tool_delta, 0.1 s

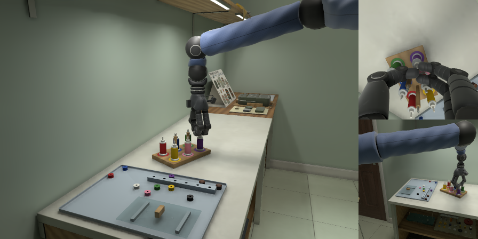R 78 355 1080, 2 100 -2, 35 -3 -94, 0, tips 0 -9 157, 15 8 159, -15 6 159. Base. Camera 450, 0 26 97, 100 1 0

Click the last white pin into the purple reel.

R501499506500500500500t500502500i500497499m500501500
